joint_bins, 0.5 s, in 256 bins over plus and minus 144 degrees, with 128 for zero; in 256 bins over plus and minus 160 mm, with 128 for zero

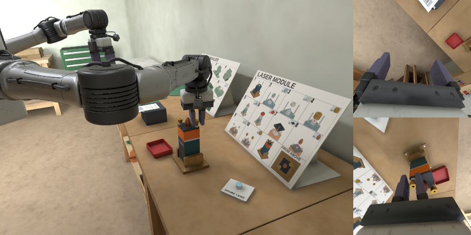R joints 83 85 -86 96 89 -87 -36, 430 -571 181, 0 0 -100, -74 67 0, 17. L joints 103 6 -85 94 103 -95 89, 441 -80 330, 0 0 -100, 0 -100 0, 94. Torso joints 361. Base. Camera -128 -963 495, 69 60 -40, 63 -77 -6

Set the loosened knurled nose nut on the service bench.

126 126 131 125 128 127 73 27 128 128 128 128 128 128 128 255 128 128 128 128
